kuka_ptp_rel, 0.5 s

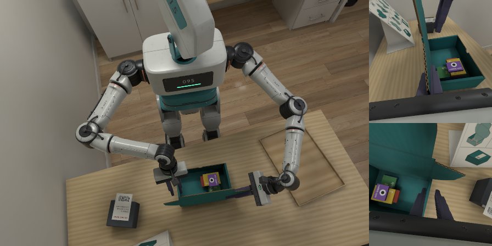R joints 90 35 -91 106 -110 81 66, 526 -123 129, 36 2 -93, 11 -99 2, 26. L joints 70 37 -73 63 -53 69 -79, 577 99 118, 0 -82 -57, -100 0 0, 2. Torso joints 350. Base. Camera 709 -34 1174, -43 -1 -90, 14 99 -7

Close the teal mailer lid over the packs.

R: PTP_REL {A1 3.79, A2 6.41, A3 2.87, A4 2.08, A5 5.73, A6 -1.64, A7 -24.95}
L: GRIP(0.0)
